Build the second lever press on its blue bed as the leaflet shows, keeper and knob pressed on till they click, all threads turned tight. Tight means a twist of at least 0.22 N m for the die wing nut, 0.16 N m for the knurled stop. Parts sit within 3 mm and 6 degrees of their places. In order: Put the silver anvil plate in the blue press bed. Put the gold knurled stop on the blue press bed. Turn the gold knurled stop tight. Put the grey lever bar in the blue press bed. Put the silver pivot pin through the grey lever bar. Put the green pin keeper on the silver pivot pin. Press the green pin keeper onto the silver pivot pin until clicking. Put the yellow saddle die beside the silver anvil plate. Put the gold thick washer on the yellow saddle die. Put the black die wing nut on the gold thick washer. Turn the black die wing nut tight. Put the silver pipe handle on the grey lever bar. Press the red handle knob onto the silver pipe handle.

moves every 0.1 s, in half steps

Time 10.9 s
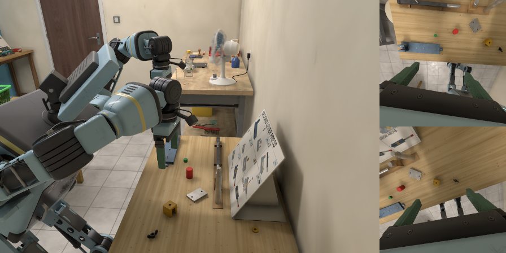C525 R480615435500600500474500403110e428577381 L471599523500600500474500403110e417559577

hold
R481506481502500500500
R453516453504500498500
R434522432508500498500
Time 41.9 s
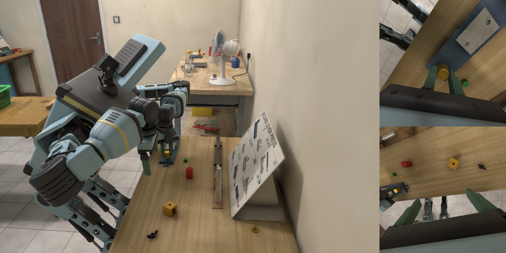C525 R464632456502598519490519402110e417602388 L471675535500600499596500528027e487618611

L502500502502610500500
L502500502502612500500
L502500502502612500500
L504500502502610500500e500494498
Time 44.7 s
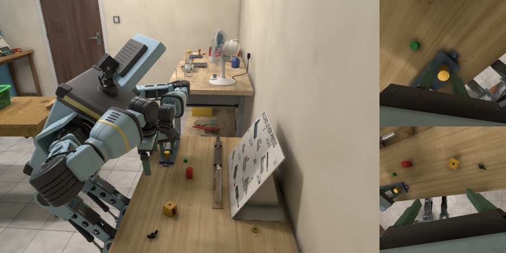C525 R464632456502598519490519402110e417602388 L471675535500600500412500452039e487617611

L498500500500380498500
L498500500498380500500
L500502500498380500500e500502502
L500500500500382500500
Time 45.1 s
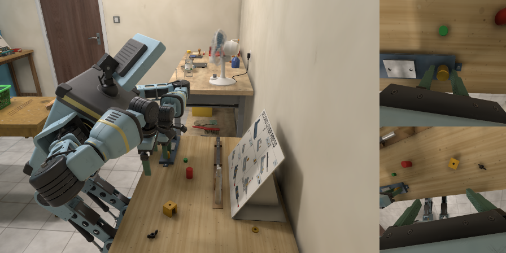C525 R464632456502598519490519402110e417602388 L471675536500600500482500402039e487617611

L500500500500380500500
L500500500500380498500e500498498
L500500500500382498500
L498500498498382498500
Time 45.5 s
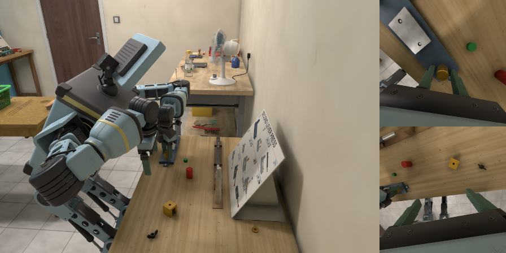C525 R464632456502598519490519402110e417601388 L471675535500600501557500418039e487617610

L498500498498382500500e500500500
L500500500498380500500
L502500500500382500500
L500500500500380500500
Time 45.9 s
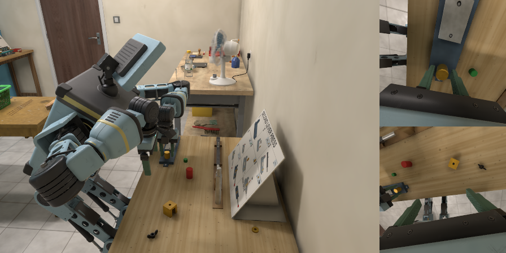C525 R464632456502598519490519402110e417602388 L471675535500600500600500491039e487617611

L500500500500380498500e500496496
L500500500500382498500
L500500500500382498500
L500500500498380500500e500500504
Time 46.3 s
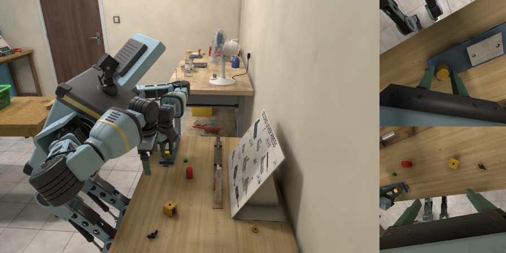C525 R464632456502598519490519402110e417602388 L471675535500600500570500572039e487618610

L502500500498382500500
L502500500500382500500
L500500500500382500500
L500500500500382498500e500496500
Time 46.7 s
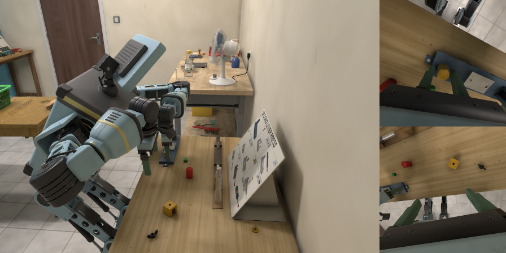C525 R464632456502598519490519402110e417602388 L471675535500600500478500598039e487618611

L500500500500380498500
L500500500500380500500
L500500500500408500500
L500500500500454500500
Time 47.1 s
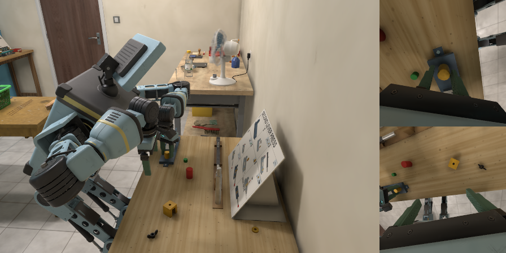C525 R464632456502598519490519402110e417602388 L471675535500600500418500557039e487618611

L500500500
hold
hold
L500500500500500500479
hold
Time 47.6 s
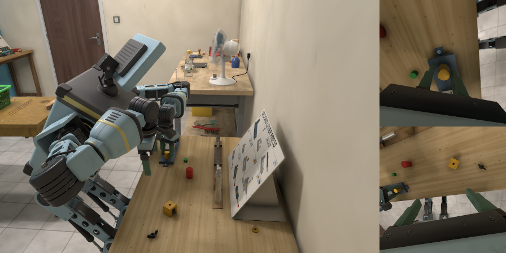C525 R464632456502598519490519402110e417602388 L471675535500600500417500556039e487618611

hold
hold
hold
hold
L504500498498528500500e498492498
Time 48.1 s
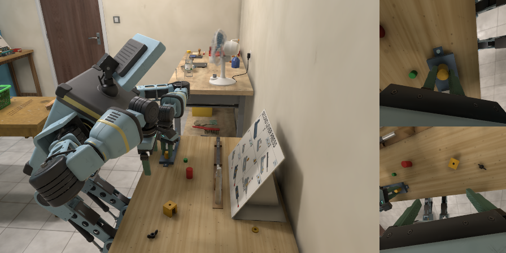C525 R464632457502598519490519402110e417602388 L471675536499600500418500557027e487618611

L504500498500574500500
L502500498500606500500
L502500498500618500500
L502500498500620500500e500496496
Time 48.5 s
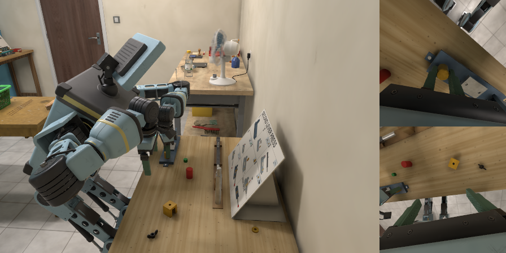C525 R464632457502598519490519402110e417601388 L471675535500600500481500598027e487618611

L502500498500620500500
L502500498500620502500
L500500498502620502500
L500500498502620500500e502496498
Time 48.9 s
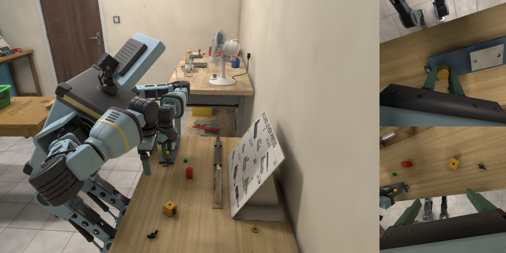C525 R464632457502598519490519402110e417601388 L471675535500600500565500576027e487618611

L500500500500618500500
L500500500500620500500
L500500500502620500500e500496496
L502500500502618500500
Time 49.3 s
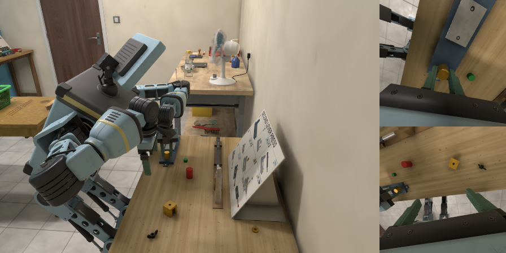C525 R464632457502598519490519402110e417601388 L471675535500600500600500498027e487617611

L502500502502618500500
L502500502502620500500
L502500502502620500500e500494498
L502500502502620500500
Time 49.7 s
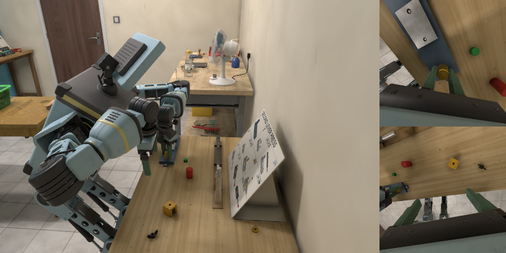C525 R464632456502598519490519402110e417601388 L471675535500600499562499421027e487617611

L504500502502620502500
L504500502502620502500
L504500502502620500500e500494496
L504500502502616500500
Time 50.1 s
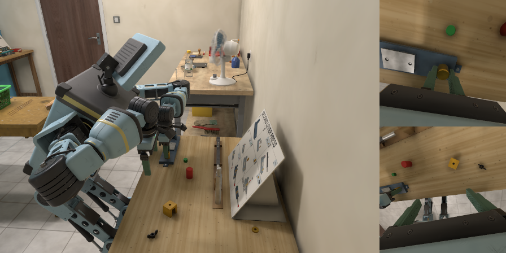C525 R464632456502598519490519402110e417601388 L471675535500600499489499401027e487617611

L504500500502618500500
L506500500502620500500
L506500500502620500500e500494496
L506500500502618498500
